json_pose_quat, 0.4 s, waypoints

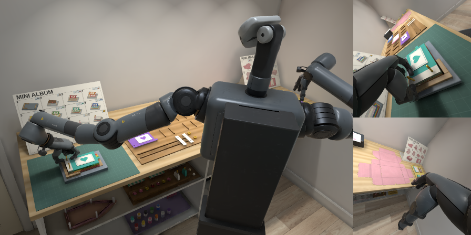R 538 -282 338, 0 0 -100, 100 0 0, 96, tips 17 -13 122, 29 106 123, 6 107 125, -18 107 121. L 54 742 46, 4 4 -100, -81 58 -1, 12, tips 17 -26 107, 26 -66 109, 6 -44 72, -13 -40 63. Base. Camera -700 115 847, 84 15 -52, 21 -97 7
{"right": {"position": [0.538, -0.282, 0.338], "rotation": [0.001, -0.707, -0.707, 0.000], "gripper": 0.096, "thumb": [0.017, -0.013, 0.122], "index": [0.029, 0.106, 0.123], "middle": [0.006, 0.107, 0.125], "ring": [-0.018, 0.107, 0.121]}, "left": {"position": [0.054, 0.742, 0.046], "rotation": [0.027, -0.457, 0.889, 0.007], "gripper": 0.012, "thumb": [0.017, -0.026, 0.107], "index": [0.026, -0.066, 0.109], "middle": [0.006, -0.044, 0.072], "ring": [-0.013, -0.040, 0.063]}, "base": [0.000, 0.000, 0.000]}

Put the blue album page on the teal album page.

{"right": {"rotation": [0.000, -0.707, -0.707, 0.000]}, "left": {"position": [0.054, 0.742, 0.050], "rotation": [0.023, -0.456, 0.890, 0.006], "thumb": [0.017, -0.027, 0.108], "index": [0.025, -0.067, 0.109], "middle": [0.006, -0.044, 0.075], "ring": [-0.013, -0.041, 0.066]}}
